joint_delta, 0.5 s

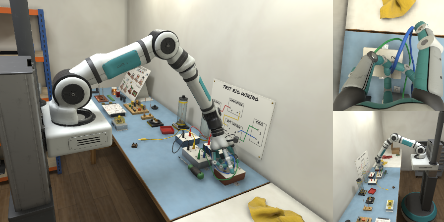R joints 5 58 86 -54 40 -91, 673 -183 67, 10 -54 -84, -62 63 -47, 3, tips 0 -1 131, 89 -29 145, 15 10 128, -7 5 131, -89 -29 145. Torso joints 784. Base. Camera -39 -802 665, 47 80 -36, 87 -48 7

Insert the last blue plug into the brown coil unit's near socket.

R501509496496498507504t500519477i500500500m486490489r515483481l500500500 B500500500
